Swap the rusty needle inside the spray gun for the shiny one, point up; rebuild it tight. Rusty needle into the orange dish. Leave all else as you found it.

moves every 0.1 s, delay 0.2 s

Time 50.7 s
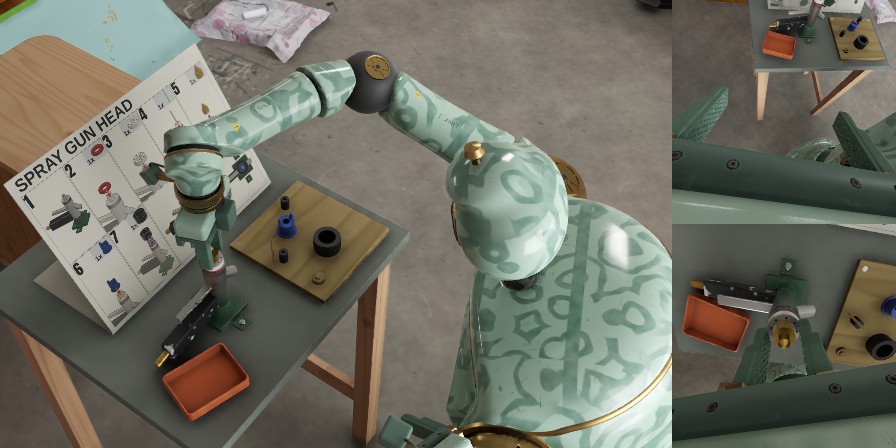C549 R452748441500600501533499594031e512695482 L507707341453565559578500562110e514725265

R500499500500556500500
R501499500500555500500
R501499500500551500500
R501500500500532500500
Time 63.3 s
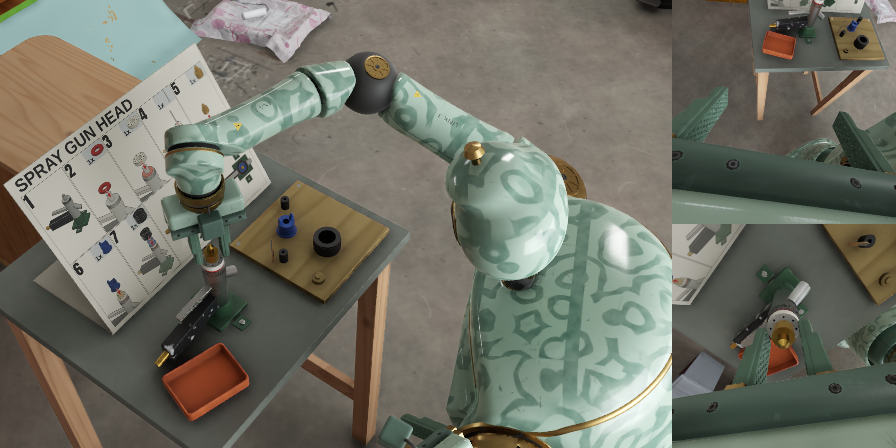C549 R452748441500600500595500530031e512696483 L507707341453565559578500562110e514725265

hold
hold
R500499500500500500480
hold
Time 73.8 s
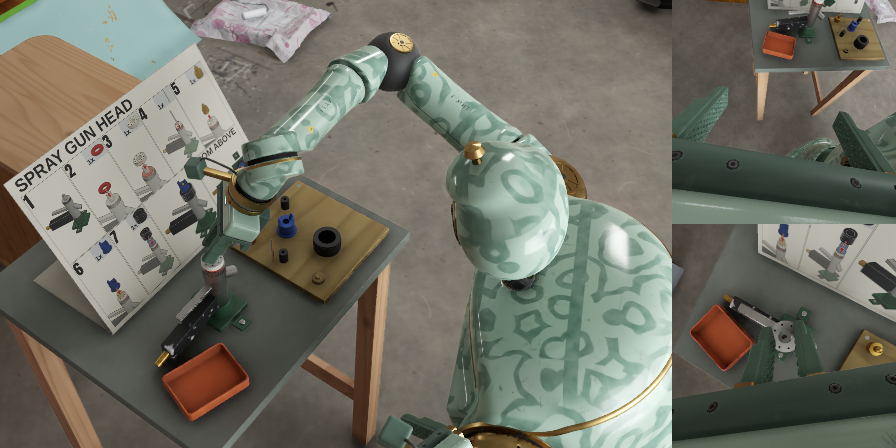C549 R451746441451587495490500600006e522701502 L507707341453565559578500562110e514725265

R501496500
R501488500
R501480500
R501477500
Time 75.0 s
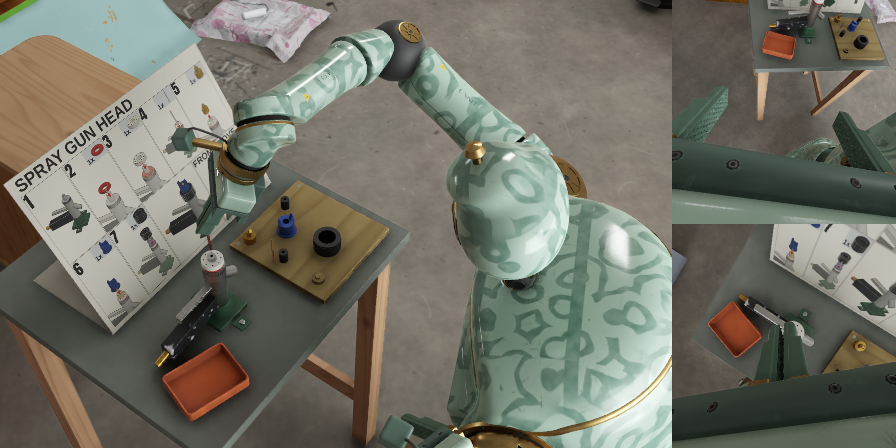C549 R451730439456590494482497598003e523692498 L507707341453565559578500562110e514725265

R499515470506486491500
R499518471506485491500
R499519472506485491500
R499520474506485491500
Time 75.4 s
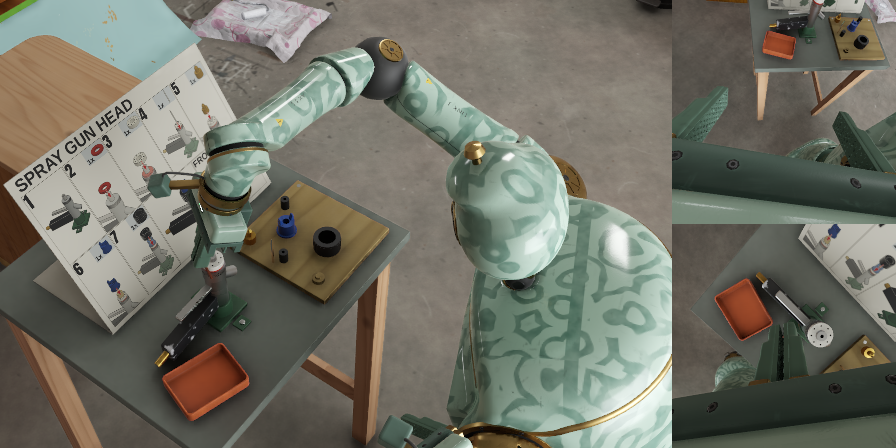C549 R450736427470595495461492592003e515691486 L507707341453565559578500562110e514725265

R499521475506485491500
R500524476505485490500
R500525478505485490500
R499527480506485491500
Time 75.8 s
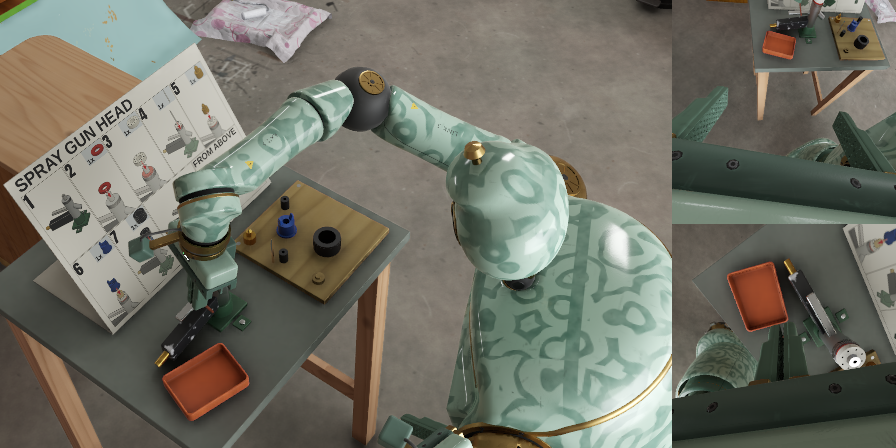C549 R450745415485599499440492579003e509694471 L507707341453565559578500562110e514725265

R499528483506485492500
R500530487506486492500
R500528492505487492500
R500523497505487492500
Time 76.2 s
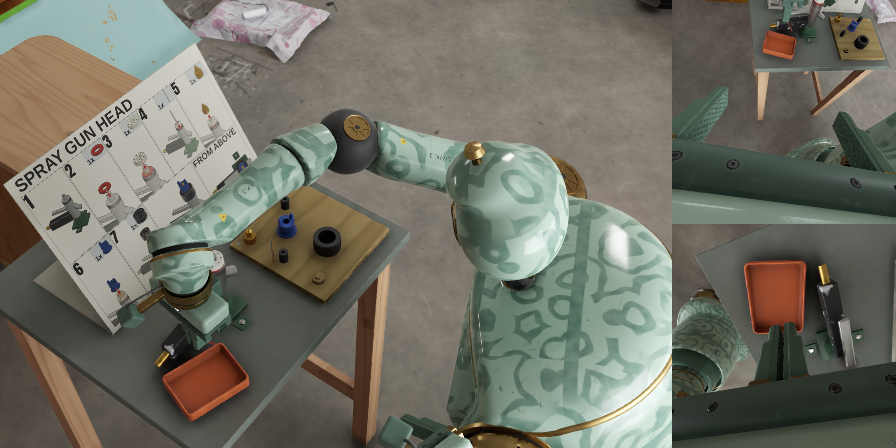C549 R450758407499600506423495563003e504700455 L507707341453565559578500562110e514725265

R500514500504490494500
R501506500
hold
hold
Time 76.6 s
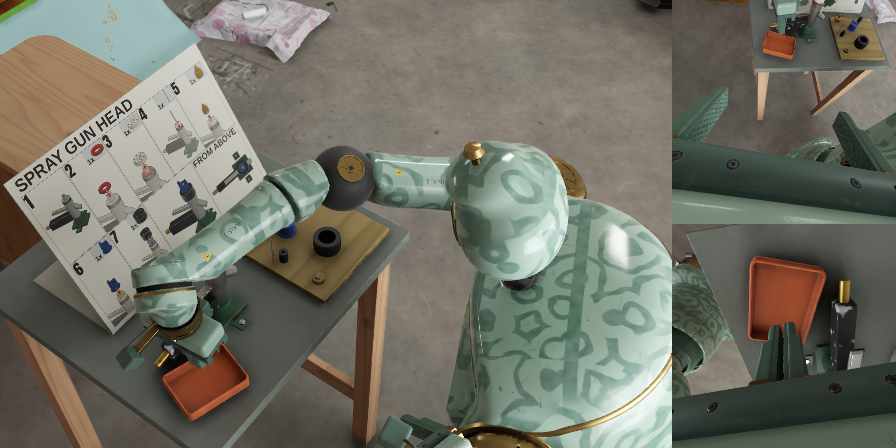C549 R450766406508599513413500550003e502707444 L507707341453565559578500562110e514725265

hold
R501508500500500500508
R501517499
R500518500
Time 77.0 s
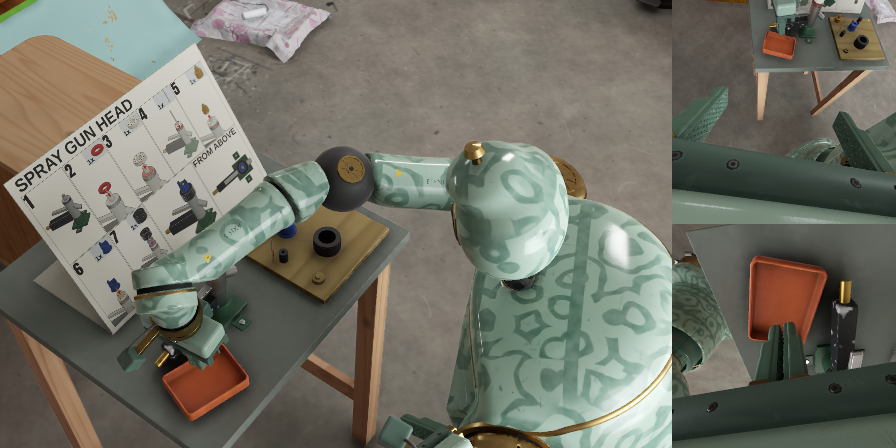C549 R450767406507599513413500550003e502707444 L507707341453565559578500562110e514725265

R500513499500500501508
R499510497499500501500
R497508494498500501500
R496509493496500502500
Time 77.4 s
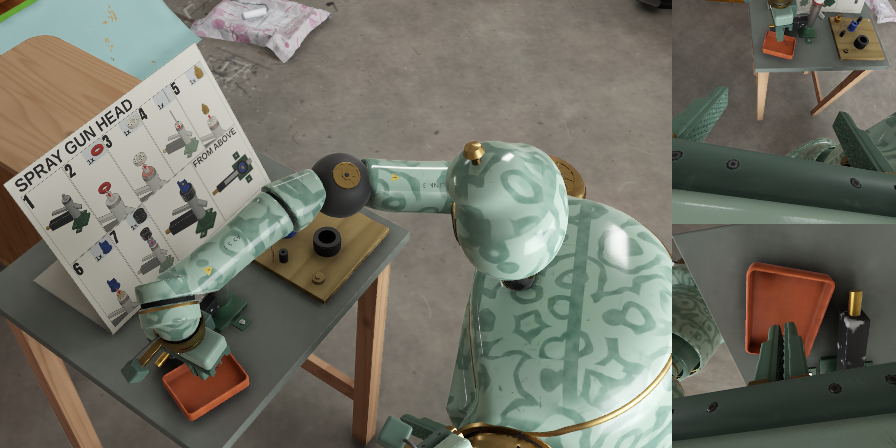C549 R450774405507599513413500550004e501711445 L507707341453565559578500562110e514725265

R496511493495500503500
R497511495494500504508
R498511496494500504500
R499509497494500503500
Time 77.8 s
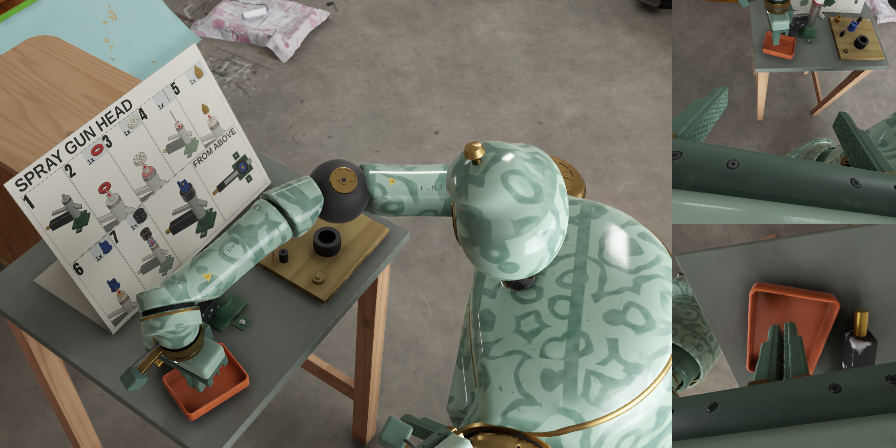C549 R448778402504600507413500550004e501714445 L507707341453565559578500562110e514725265

R499506498495500503500
R500503499
hold
hold
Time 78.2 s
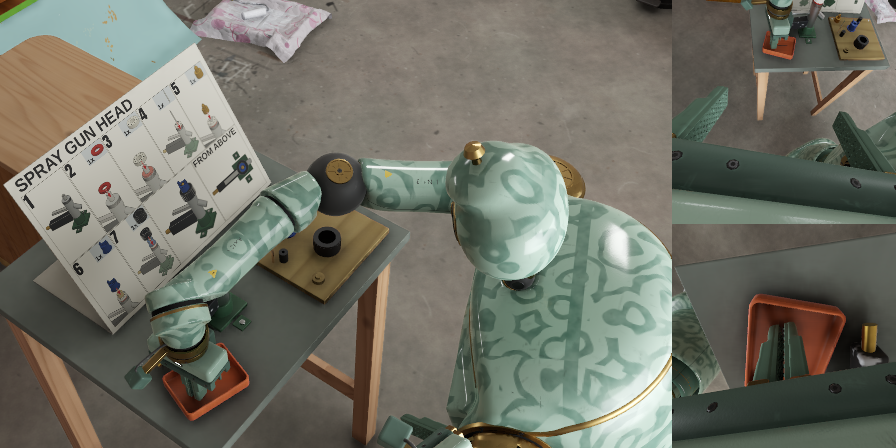C549 R447782401499600499413500549004e500717451 L507707341453565559578500562110e514725265

hold
R500499501500500500512
hold
hold
hold
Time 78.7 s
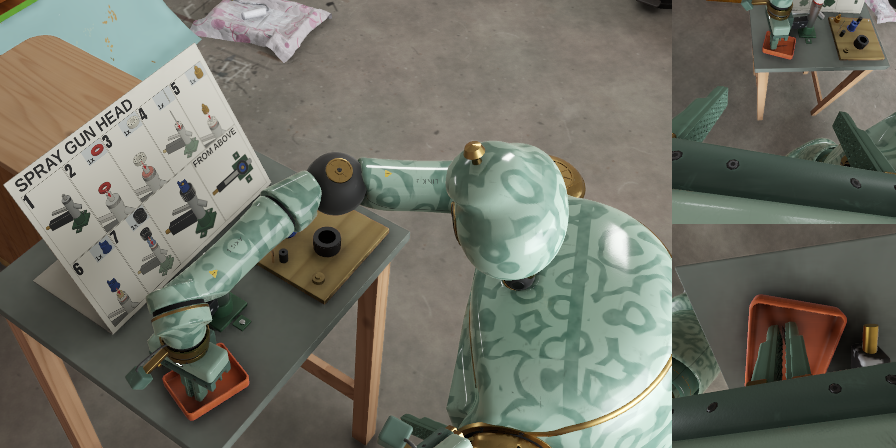C549 R447782401499600499413500549016e500717451 L507707341453565559578500562110e514725265

R501498500
R501489500
R501476500
R502463503
R504455508500500500510
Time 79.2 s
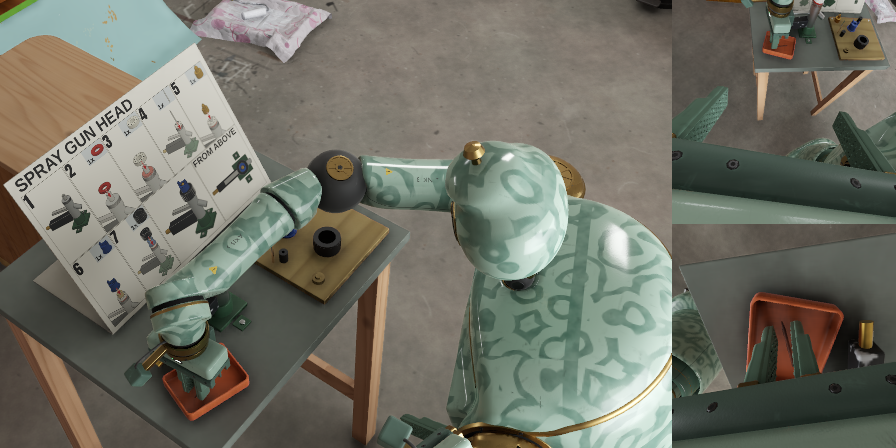C549 R447779401499600499413500549016e500716451 L507707341453565559578500562110e514725265

R507453516
R511455524500501499500
R514459531
R516464536
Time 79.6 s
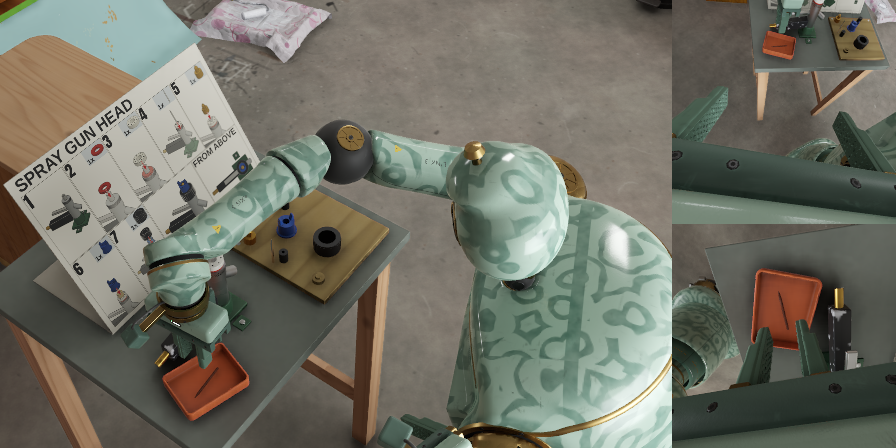C549 R449760406499600499413500550026e502705455 L507707341453565559578500562110e514725265

R517470541
R519475544
R520481547501501500500
R520487549
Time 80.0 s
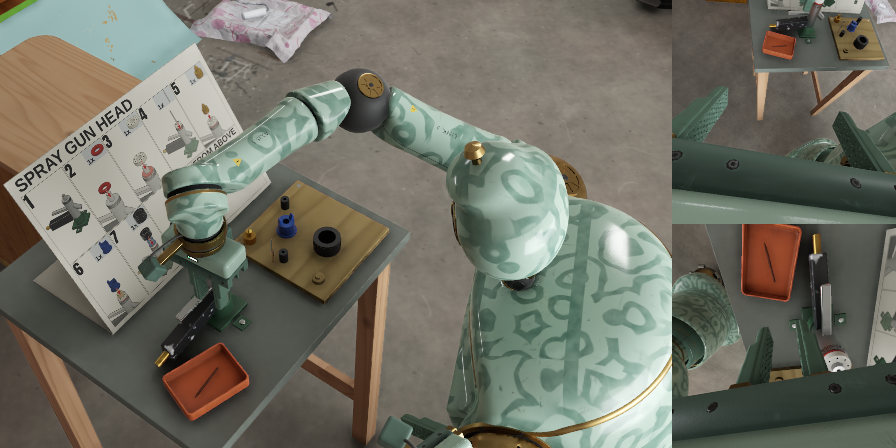C549 R456745422499600499414500550026e508694470 L507707341453565559578500562110e514725265

R521494549
R521500550
R520508548501501499500
R518515544
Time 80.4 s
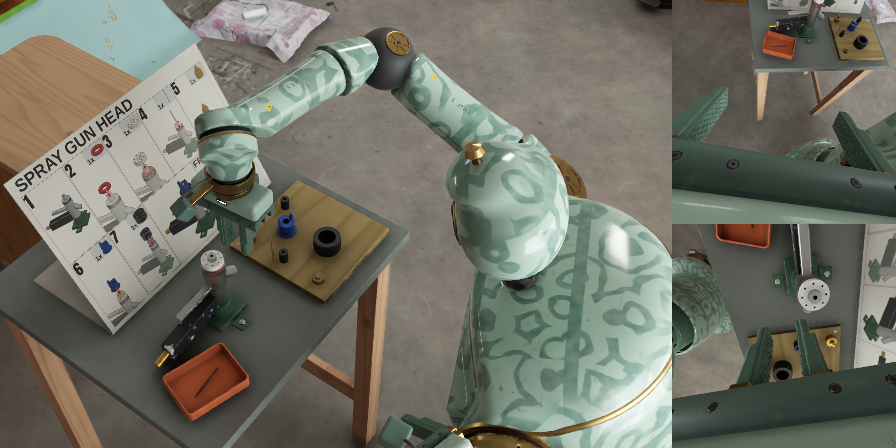C549 R464741443499600499414499551026e518689489 L507707341453565559578500562110e514725265

R515521536
R511525527
R508530518501501499500
R506533512
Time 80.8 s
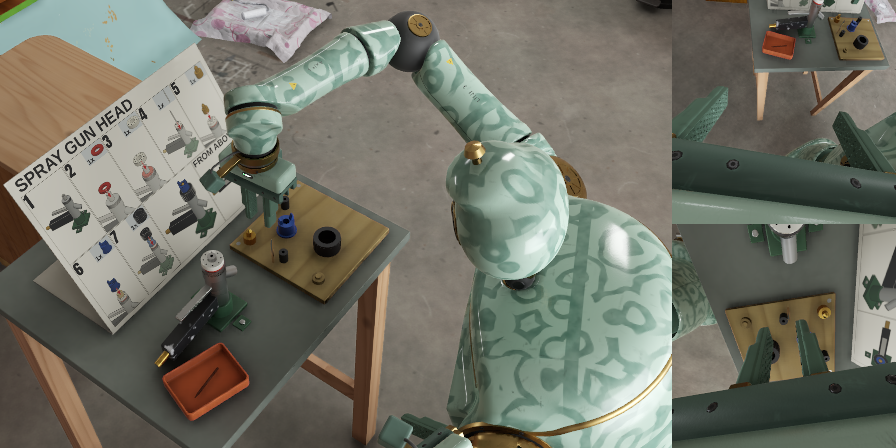C549 R471748461499600500414500552026e528692504 L507707341453565559578500562110e514725265

R503529506
R501522502
R501511500
hold
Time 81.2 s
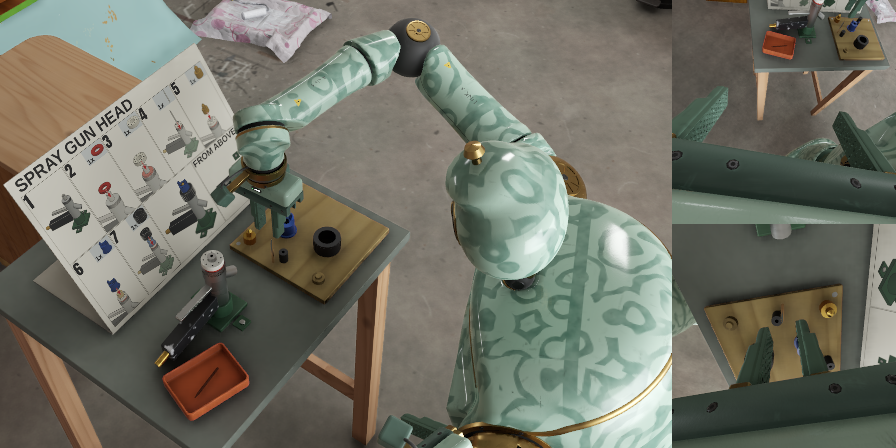C549 R473761465500600500415500553026e530699509 L507707341453565559578500562110e514725265

hold
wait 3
R500499499
hold
hold
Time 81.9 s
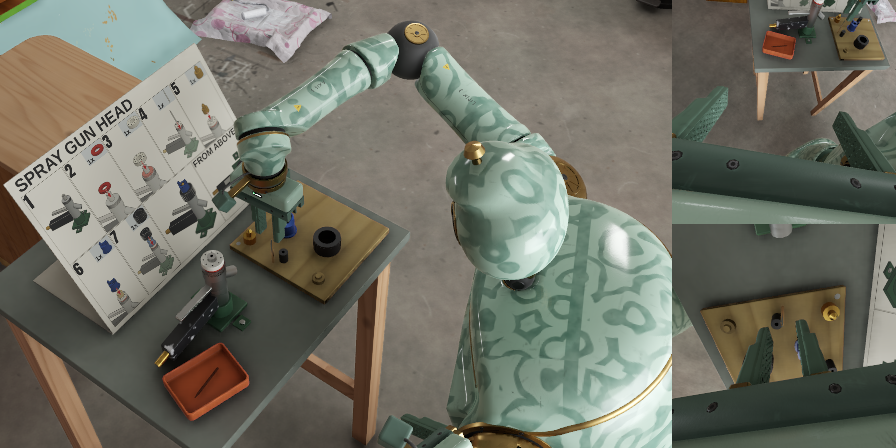C549 R473762465500600500415500553026e530701510 L507707341453565559578500562110e514725265

hold
R501506500500500500493
R502511500
R501513500
R501511500
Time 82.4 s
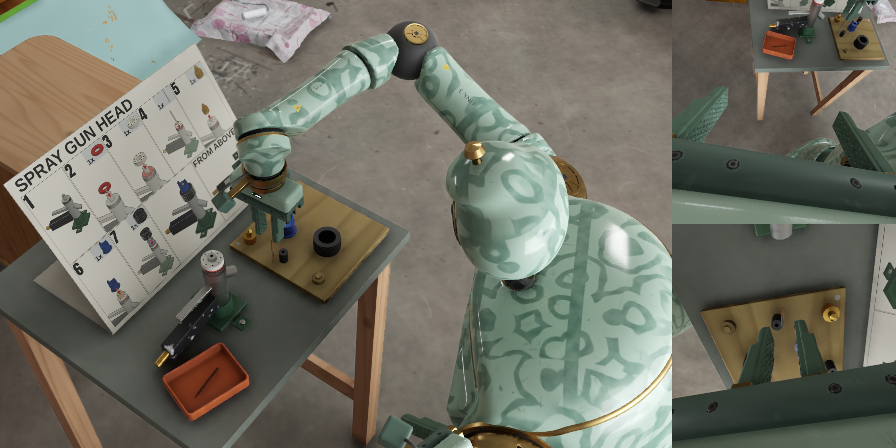C549 R473763465500600500415500553019e529701510 L507707341453565559578500562110e514725265

R501508499
R500505499
R500502500
hold
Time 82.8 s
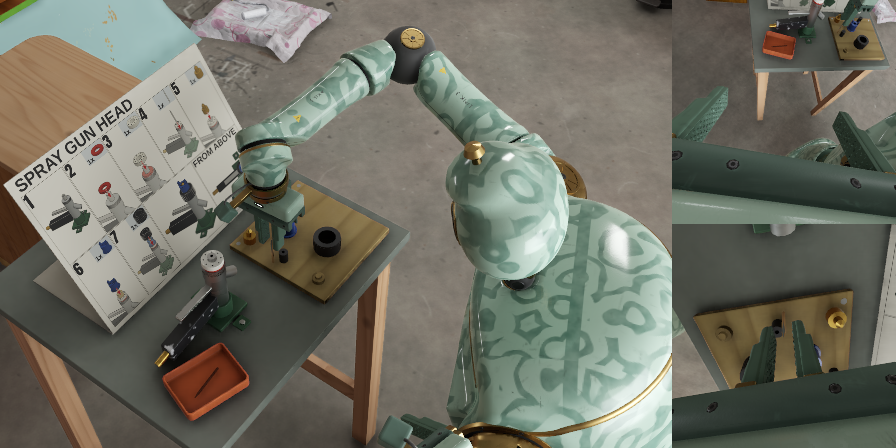C549 R473768465500600501415500553019e529704510 L507707341453565559578500562110e514725265

R501500500500500500481
hold
hold
hold
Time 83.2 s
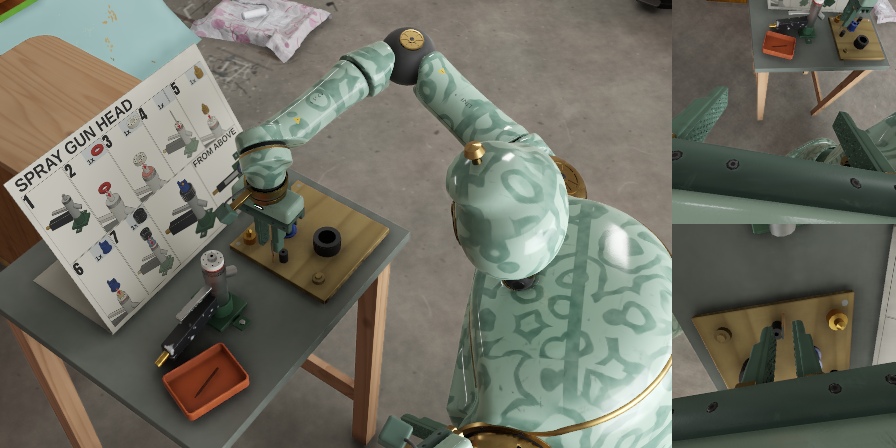C549 R473769465500600500415500553007e529704510 L507707341453565559578500562110e514725265

R500497500
R500488500
R499477498
R496466494
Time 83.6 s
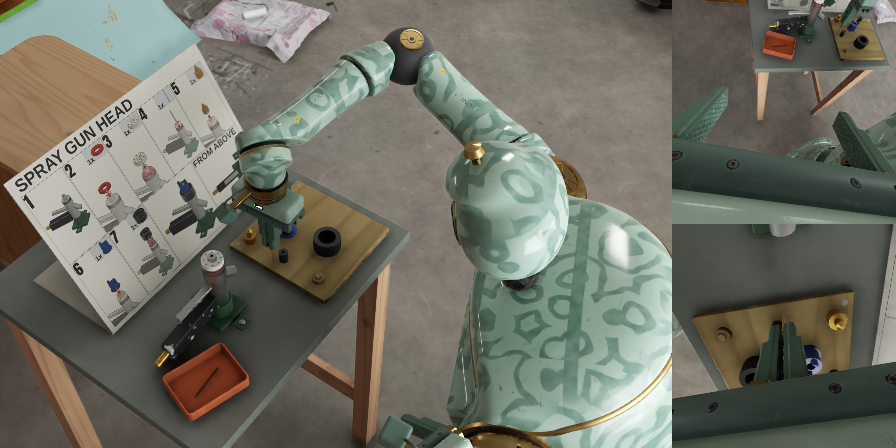C549 R473768465501600501415500553003e528704510 L507707341453565559578500562110e514725265

R491459489
R485456483
R481457478
R477460474
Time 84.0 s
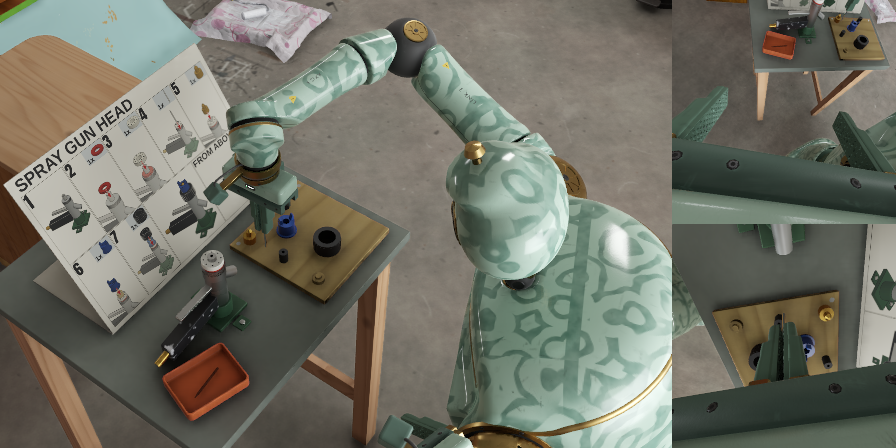C549 R470753462500600500415500553003e528697507 L507707341453565559578500562110e514725265

R475464472
R475470472
R476478473
R481488479
